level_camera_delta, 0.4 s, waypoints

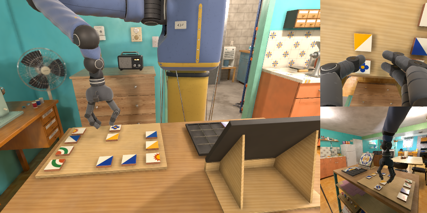R -259 365 692, 1 100 0, -100 1 -9, 38, tips 0 -31 176, 15 29 178, -15 29 178. Camera 1296, -1 39 92, 100 2 0

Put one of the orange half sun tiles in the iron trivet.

R369510525500500501501t500500500i500500500m500500500
